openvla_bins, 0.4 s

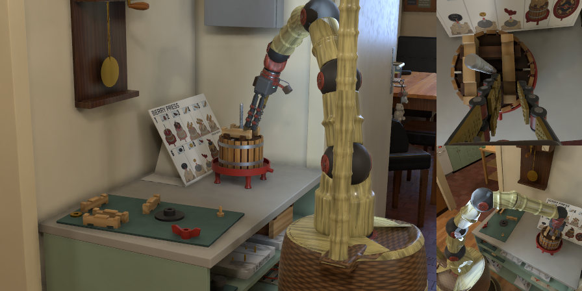R 129 -84 2449, -29 88 38, 49 -21 85, 26. Base. Camera 715, 0 -97 -24

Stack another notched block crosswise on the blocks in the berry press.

115 104 79 128 126 128 70 128 128 128
